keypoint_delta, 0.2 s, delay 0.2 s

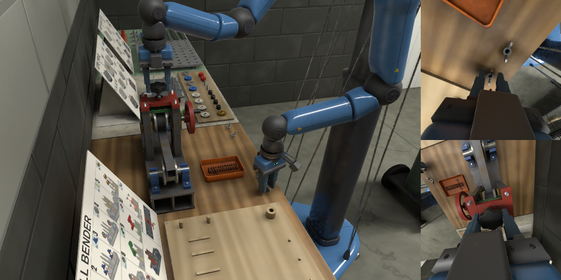R -153 443 943, 0 100 0, -98 0 -18, 49. L 193 736 831, 0 100 1, 83 0 55, 28. Base. Camera 758, 1 56 83, 100 -1 0

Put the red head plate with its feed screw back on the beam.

R501499500490500495508499507 L501507500500499499499499500 B500500500
